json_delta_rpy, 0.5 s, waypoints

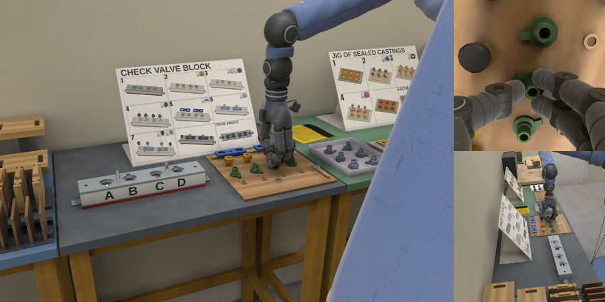R 606 -280 38, 0 -1 -100, -96 28 0, 6, tips 0 -16 177, 15 12 178, -15 13 178. Camera -52 579 520, 65 -65 -39, -71 -70 0

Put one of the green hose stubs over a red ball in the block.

{"arm": {"position": {"x": -0.1, "y": 0.0, "z": -0.1}, "grip": 0.00, "thumb": {"thumb_x": 0.0, "thumb_y": 4.2, "thumb_z": -2.0}, "index": {"index_x": 0.0, "index_y": -3.0, "index_z": -1.0}, "middle": {"middle_x": 0.0, "middle_y": -1.0, "middle_z": -1.0}}}
